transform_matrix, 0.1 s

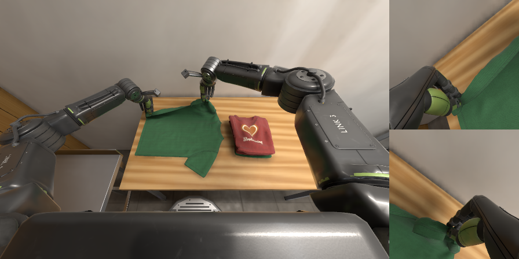R 635 -46 121, -15 0 -99, 99 1 -15, 0, tips 14 38 124, 21 50 126, 3 49 124, -13 47 121, -28 49 109. L 590 243 65, -14 0 -99, -99 0 14, 0, tips 14 -38 125, 20 -52 126, 5 -51 125, -12 -47 121, -28 -49 110. Base. Head 0 55. Camera 97 1 599, 57 0 -82, 0 -100 0
right matrix: -0.009 0.988 -0.152 0.635 1.000 0.010 0.003 -0.046 0.005 -0.152 -0.988 0.121; gripper: 0.000; thumb: 0.014 0.038 0.124; index: 0.021 0.050 0.126; middle: 0.003 0.049 0.124; ring: -0.013 0.047 0.121; little: -0.028 0.049 0.109
left matrix: 0.001 -0.990 -0.142 0.590 -1.000 -0.001 0.001 0.243 -0.001 0.142 -0.990 0.065; gripper: 0.000; thumb: 0.014 -0.038 0.125; index: 0.020 -0.052 0.126; middle: 0.005 -0.051 0.125; ring: -0.012 -0.047 0.121; little: -0.028 -0.049 0.110
base: 0.000 0.000 0.000
head: 0.000 0.960

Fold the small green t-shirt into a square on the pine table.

right matrix: -0.009 0.995 -0.101 0.641 1.000 0.010 0.002 -0.045 0.003 -0.101 -0.995 0.110; thumb: 0.018 0.069 0.110; index: 0.019 0.033 0.118; middle: 0.004 0.043 0.121; ring: -0.013 0.047 0.122; little: -0.028 0.050 0.109
left matrix: 0.001 -0.996 -0.092 0.595 -1.000 -0.001 0.000 0.243 0.000 0.092 -0.996 0.055; thumb: 0.018 -0.070 0.110; index: 0.019 -0.033 0.118; middle: 0.005 -0.043 0.122
